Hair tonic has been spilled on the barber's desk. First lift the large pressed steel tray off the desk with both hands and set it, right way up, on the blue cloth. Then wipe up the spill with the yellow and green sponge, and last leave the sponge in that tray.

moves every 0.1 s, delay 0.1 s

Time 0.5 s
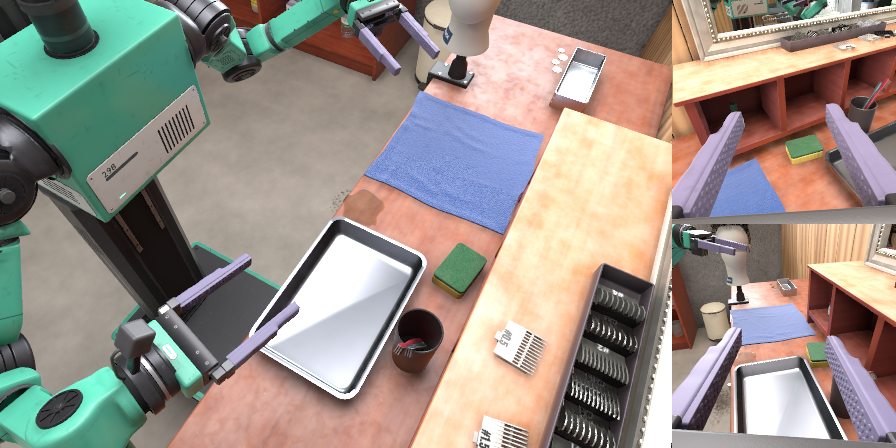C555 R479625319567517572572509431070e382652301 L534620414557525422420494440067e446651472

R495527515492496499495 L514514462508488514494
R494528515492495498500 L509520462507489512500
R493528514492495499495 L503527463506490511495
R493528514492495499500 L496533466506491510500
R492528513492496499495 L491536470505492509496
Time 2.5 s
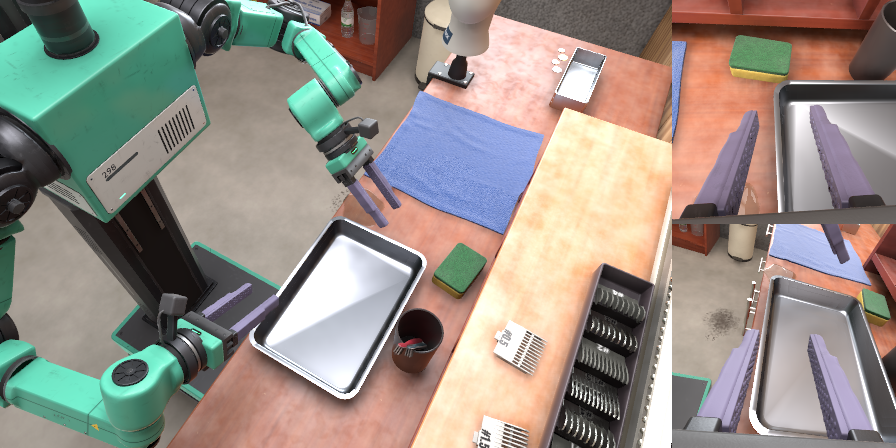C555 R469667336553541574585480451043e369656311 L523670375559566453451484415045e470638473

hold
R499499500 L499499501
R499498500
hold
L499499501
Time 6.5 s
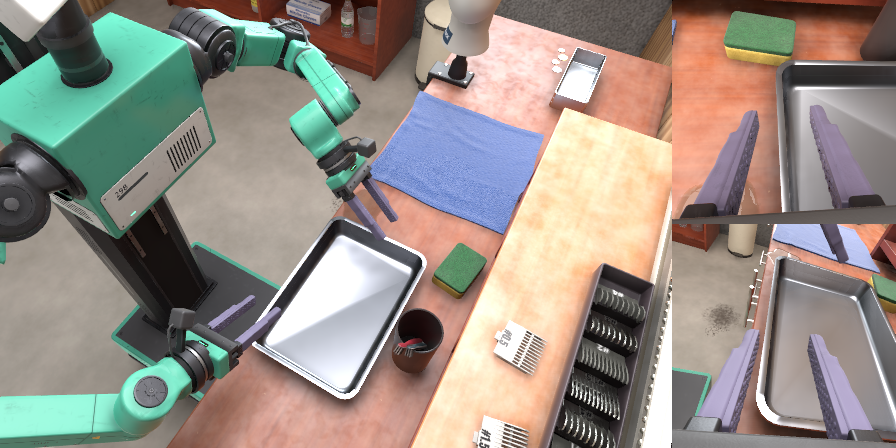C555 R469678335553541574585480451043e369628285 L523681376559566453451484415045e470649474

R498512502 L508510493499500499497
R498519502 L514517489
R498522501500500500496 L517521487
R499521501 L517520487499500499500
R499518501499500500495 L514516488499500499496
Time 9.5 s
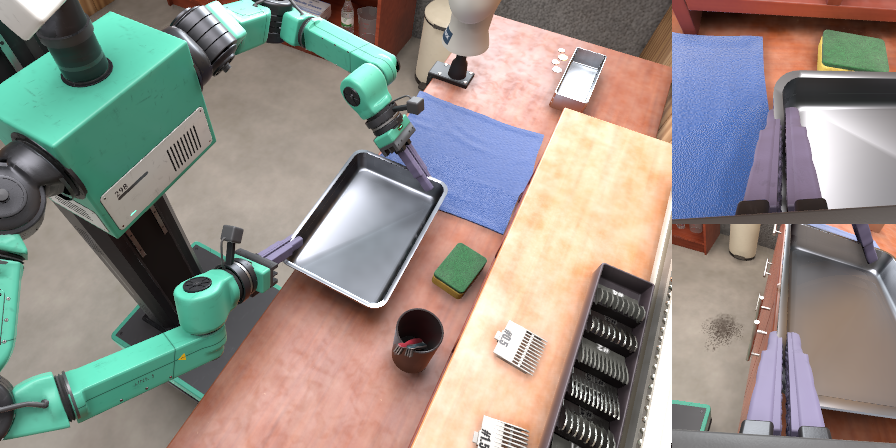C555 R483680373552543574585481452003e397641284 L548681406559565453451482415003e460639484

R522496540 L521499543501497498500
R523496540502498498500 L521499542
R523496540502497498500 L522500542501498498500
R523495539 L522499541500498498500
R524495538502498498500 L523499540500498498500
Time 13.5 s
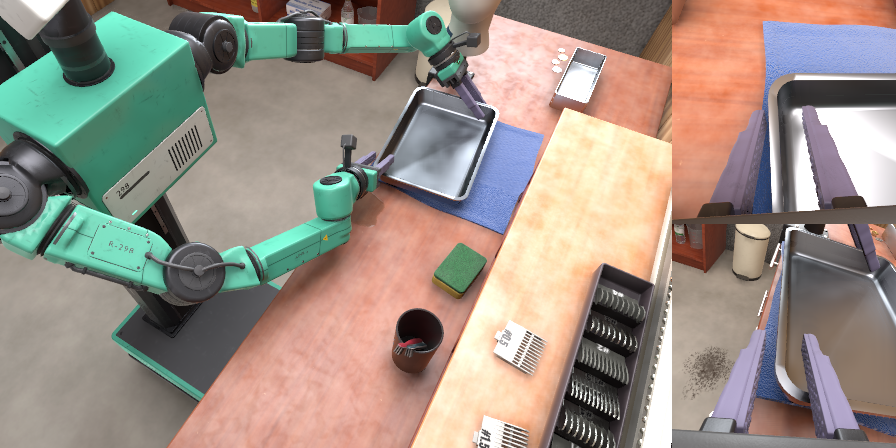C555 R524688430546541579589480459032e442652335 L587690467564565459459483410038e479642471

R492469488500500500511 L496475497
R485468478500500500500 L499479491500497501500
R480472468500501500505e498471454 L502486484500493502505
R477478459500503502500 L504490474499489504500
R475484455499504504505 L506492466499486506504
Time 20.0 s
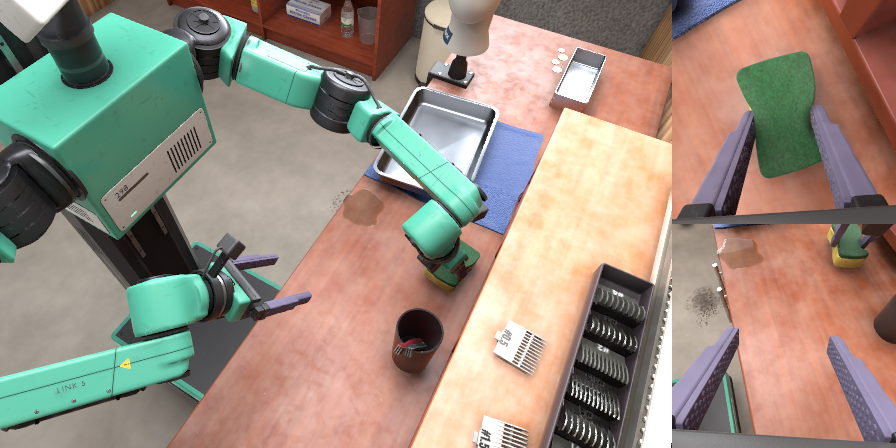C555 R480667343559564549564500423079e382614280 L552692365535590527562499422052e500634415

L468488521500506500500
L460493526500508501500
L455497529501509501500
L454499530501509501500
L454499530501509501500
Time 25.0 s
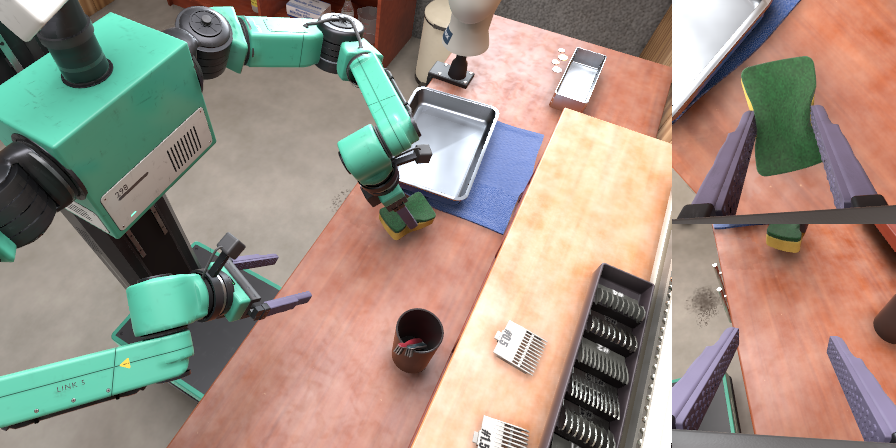C555 R480667343559564549564500423079e382614280 L533685387541590516535500407047e498632449

R499499501 L500498501
L500494502
L501488505
L505484514
L509483524
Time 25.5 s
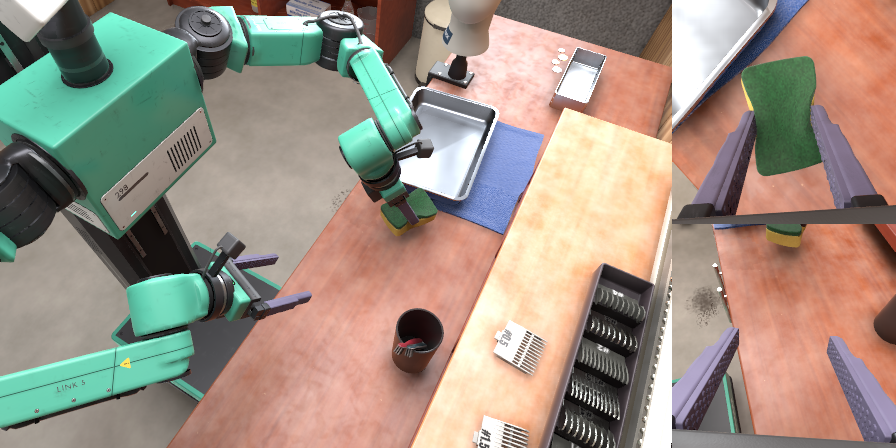C555 R480666343559564549564500423079e382614280 L534681390541590516535500406047e498630452

L514488535
L518495544500501500500
L520499548
L521500549
L519503546
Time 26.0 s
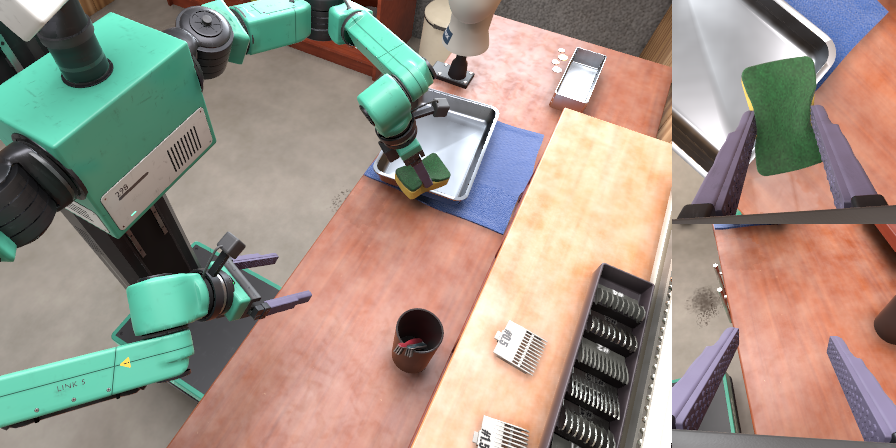C555 R480666343559564549564500423079e382614280 L544678412541590515534500406047e489623469

L518507543
L514516535
L510523527
L506525517500501499500
L504523510
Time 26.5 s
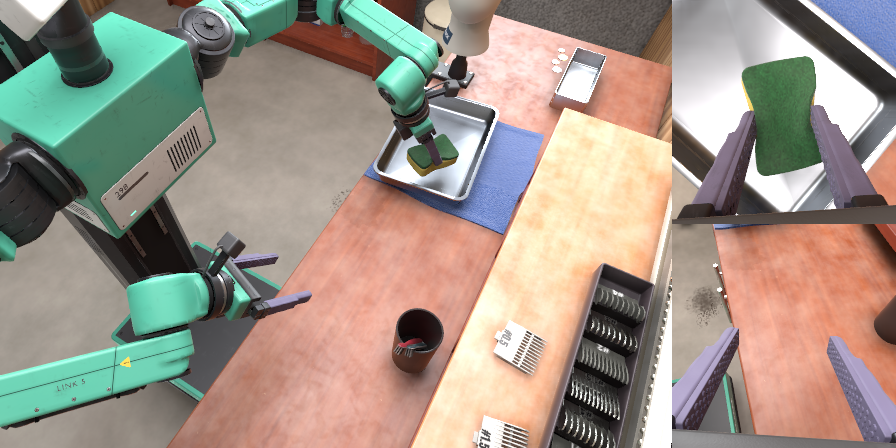C555 R480666343559564549564500423079e382614280 L551687429541590515534500406047e482621476

L501516504
L499508501
L498504500
L499502500
hold
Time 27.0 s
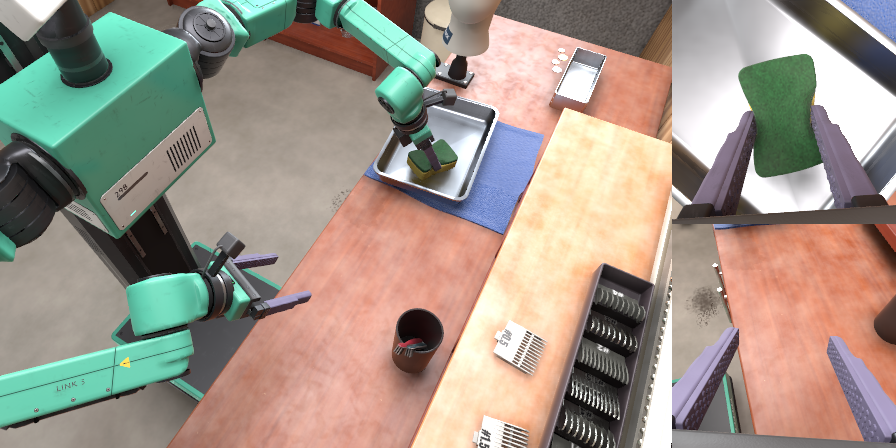C555 R480666343559564549564500423079e382614280 L551692430542590515534500406047e482621476

hold
L499500500500500501529
hold
hold
hold
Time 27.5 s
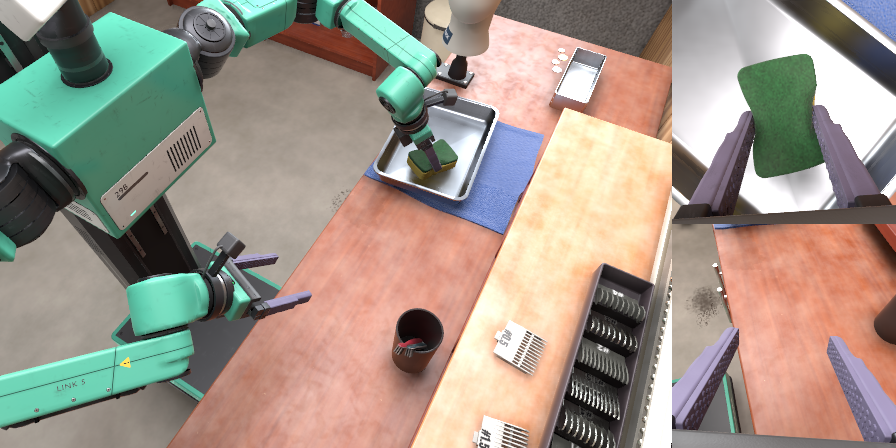C555 R480666343559564549564500423079e382614280 L551692430541590515534500406076e482621476

hold
hold
hold
L498495500
L496490499
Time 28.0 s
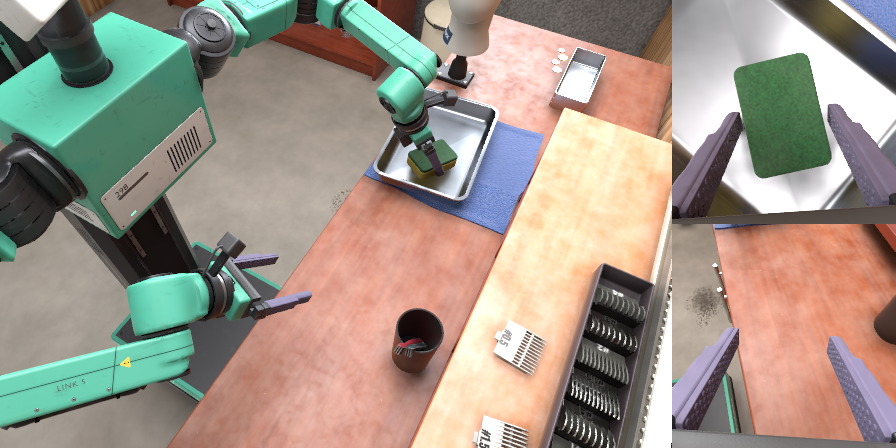C555 R480666343559564549564500423079e382614280 L551692430541590515534500406076e482621476

L494482498
L493475497500500499504
L491470497
L491466496
L491464496
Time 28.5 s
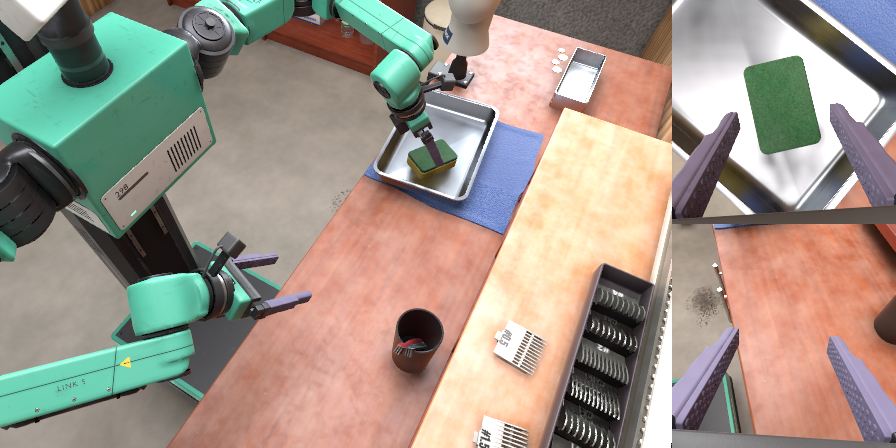C555 R480666343559564549564500423079e382614280 L548679429542590514534499406080e480618478

L491465495
L493472496
L495481497
L497491499
L499497500
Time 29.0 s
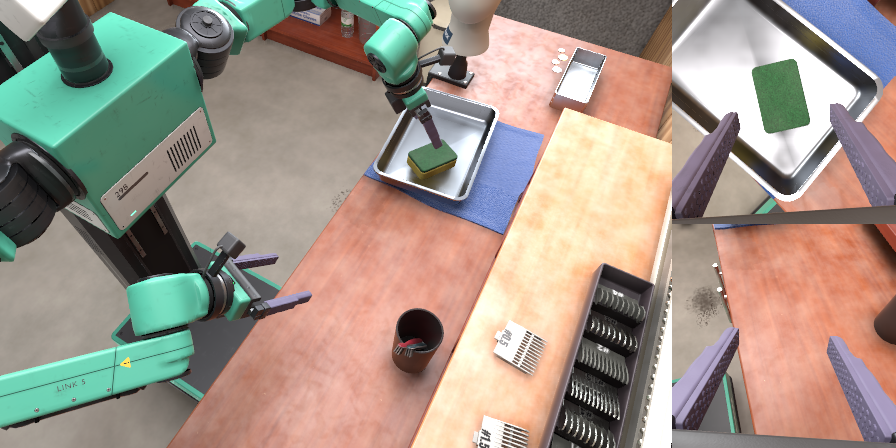C555 R480666343559564549564500423079e382614280 L545666427542590515534500406080e479617478

hold
hold
hold
hold
hold
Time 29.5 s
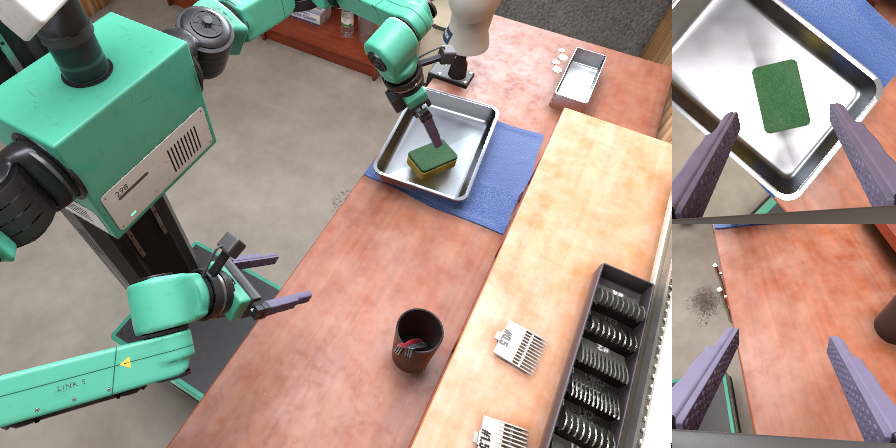C555 R480666343559564549564500423079e382614280 L545666427542590515534500406080e480617478

hold
hold
hold
hold
hold
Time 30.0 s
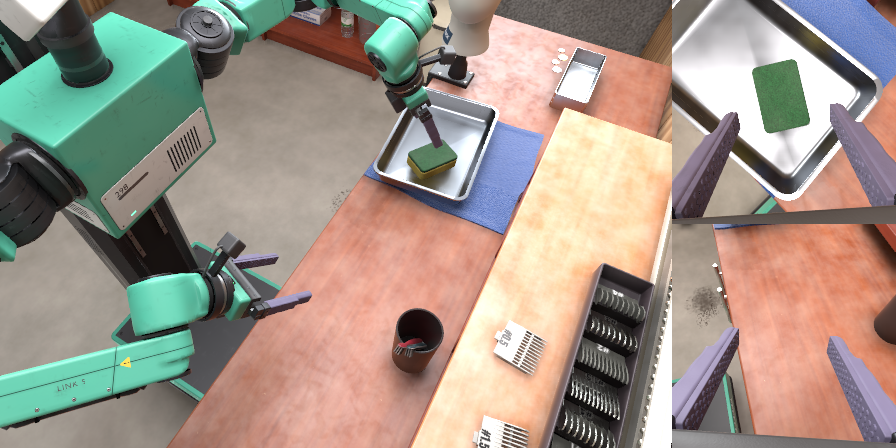C555 R480666343559564549564500423079e382614280 L545666427542590515534500406080e480617478

hold
hold
hold
hold
hold
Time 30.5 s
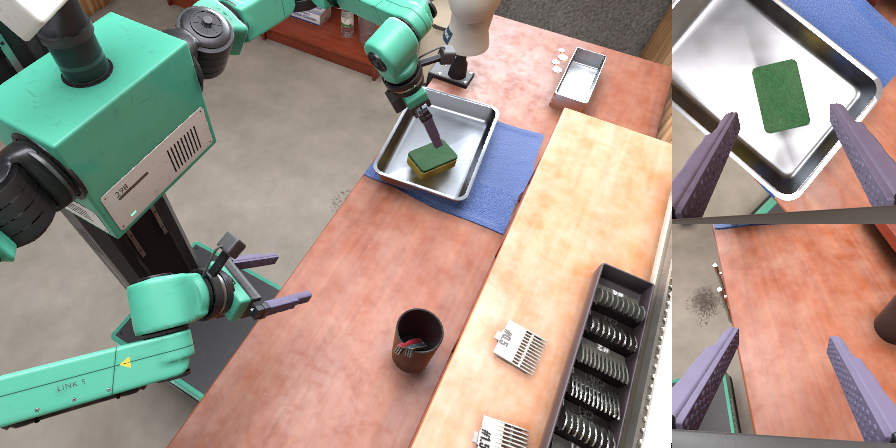C555 R480666343559564549564500423079e382614280 L545666427542590515534500406080e480617478

done
